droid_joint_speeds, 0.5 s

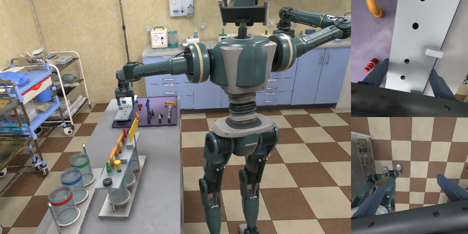R joints 30 109 -7 125 -63 99 -149, 282 -386 340, 0 0 -100, 0 -100 0, 110. L joints 71 63 -89 57 -89 72 -20, 484 543 44, 0 0 -100, 26 97 0, 79. Torso joints 483. Base. Camera -1059 564 731, 87 -19 -46, -24 -97 -5

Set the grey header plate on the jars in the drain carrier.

[-0.01, 0.00, 0.01, 0.00, 0.00, 0.00, 0.00, 0.00, 0.13, 0.59, 0.09, 0.46, 0.00, 0.22, -0.33, 0.36, 0.000, 0.000, 0.000, 0.000]
